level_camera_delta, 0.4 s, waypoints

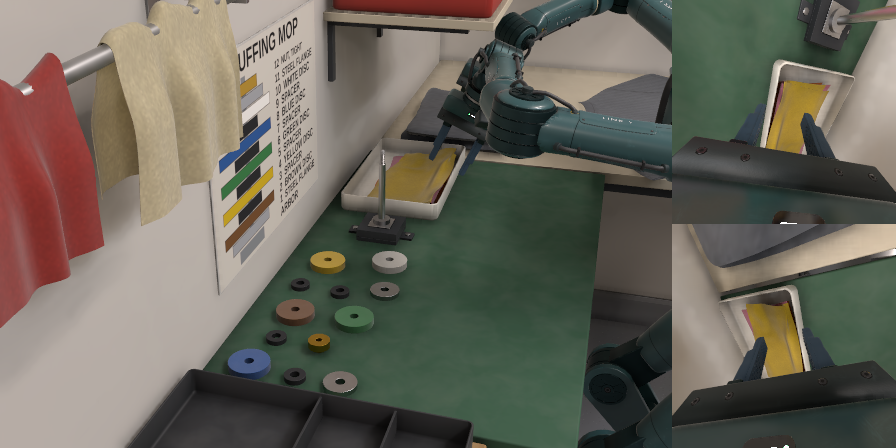R 255 596 1652, -39 91 12, 87 41 -27, 50. L 201 601 1469, -37 92 12, -88 -39 28, 50. Base. Camera 700, -1 44 90, 100 1 0

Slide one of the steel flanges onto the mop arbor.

R504496499499500497500 L504496499499500498500 B500500500
